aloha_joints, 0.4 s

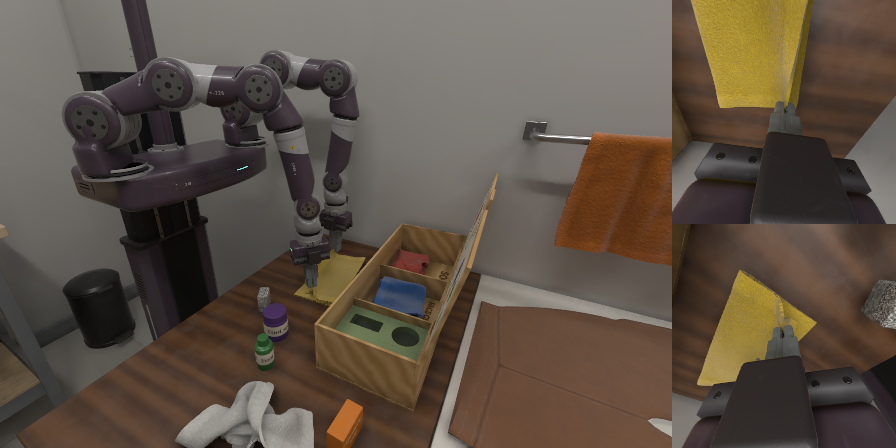R joints -39 67 14 88 1 11 78, 369 64 37, 0 1 -100, -64 -77 -1, 4. L joints 14 53 32 104 0 -10 -105, 333 260 42, 1 0 -100, -100 0 -1, 3. Torso joints 842. Base. Camera 793 -530 532, -46 79 -41, 87 50 -1
[0.251, 0.924, 0.565, 1.814, 0.004, -0.169, -1.831, 0.03, -0.684, 1.164, 0.244, 1.535, 0.016, 0.191, 1.368, 0.04, 0.842, 0.000, 0.000, 0.000]

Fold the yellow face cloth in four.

[0.251, 0.936, 0.569, 1.805, 0.007, -0.178, -1.834, 0.00, -0.684, 1.167, 0.247, 1.534, 0.022, 0.185, 1.361, 0.01, 0.842, 0.000, 0.000, 0.000]
